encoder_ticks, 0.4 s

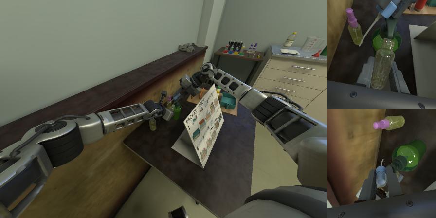R joints 58 46 -47 67 -83 74 -148, 582 -266 170, 28 60 -75, -30 -69 -66, 20. L joints 72 -9 -100 52 -116 26 14, 550 -216 91, 43 -62 -65, -86 -50 -9, 29. Torso joints 397. Base. Head -19 41. Camera 118 -27 528, 71 -25 -66, -33 -95 0
2708,2574,1512,2811,1102,2886,363,20,2873,1940,907,2644,726,2345,2212,29,397,0,0,2048,1831,2518

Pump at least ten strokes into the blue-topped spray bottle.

2720,2575,1508,2817,1096,2900,381,0,2873,1940,908,2644,727,2346,2211,0,397,0,0,2048,1832,2518
